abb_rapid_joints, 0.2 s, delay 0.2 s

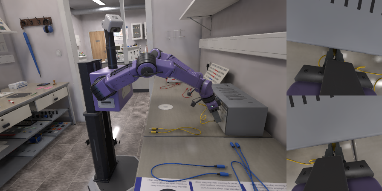R joints 121 11 31 71 -41 -47 49, 690 -153 63, 41 1 -91, 4 -100 0, 11. L joints 123 -6 23 67 -27 -44 55, 685 75 62, 43 1 -90, 4 -100 0, 11. Torso joints 628. Base. Camera 452 -1011 486, -19 93 -31, 98 18 -6
T_ROB_R: MoveAbsJ [121.4,11.0,31.2,71.2,-40.7,-47.4,49.0], vmax, fine, tool0;
T_ROB_R: g_MoveTo 11.5;
T_ROB_L: MoveAbsJ [123.5,-6.4,22.7,67.2,-27.1,-43.9,55.1], vmax, fine, tool0;
T_ROB_L: g_MoveTo 11.5;
Set_torso [628.2];
Set_base [0.0,0.0,0.0];

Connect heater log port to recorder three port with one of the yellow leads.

T_ROB_R: MoveAbsJ [118.4,10.1,32.3,65.5,-39.3,-49.2,46.8], vmax, fine, tool0;
T_ROB_R: g_MoveTo 0.0;
T_ROB_L: MoveAbsJ [123.3,-6.4,22.8,67.0,-27.0,-44.2,55.0], vmax, fine, tool0;
T_ROB_L: g_MoveTo 0.0;
Set_base [0.1,0.0,0.0];
